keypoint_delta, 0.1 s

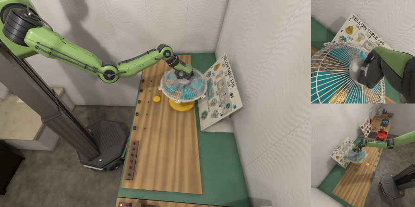R 123 659 674, 3 100 -6, 100 -3 -5, 4, tips 19 33 107, 19 58 108, 6 45 63, -10 43 56. Base. Camera 887, -5 79 61, 100 7 0

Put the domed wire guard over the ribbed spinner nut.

R501499498503500505494501504t501512494i502487492m500500500r500500500 B500500500
